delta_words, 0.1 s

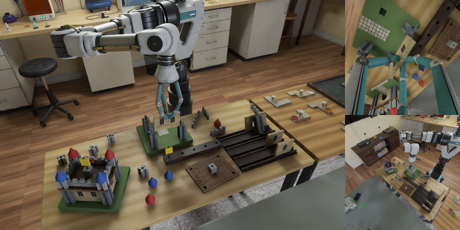R -41 562 721, -3 99 -16, 36 -14 -92, 3, tips 0 -13 199, 4 4 199, -4 4 199. Base. Camera 720, -2 61 79, 100 4 0

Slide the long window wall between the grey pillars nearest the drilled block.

R right 2 down 3 close 3t500511496i488492495m513491494 B500500500
